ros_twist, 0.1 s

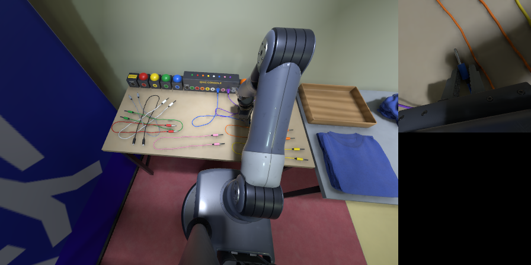R 479 -80 15, -12 -33 -94, -93 38 -1, 20. Base. Head 5 62. Camera 5 159 729, 47 4 -88, 9 -100 0

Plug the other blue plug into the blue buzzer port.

twist: {linear: {x: 0.000, y: 0.000, z: 0.000}, angular: {x: 0.00, y: 0.00, z: 0.00}}
gripper: {position: 0.000}
cmd_vel: {linear: {x: 0.000, y: 0.000}, angular: {z: 0.00}}
head: {pan: 0.00, tilt: 0.00}
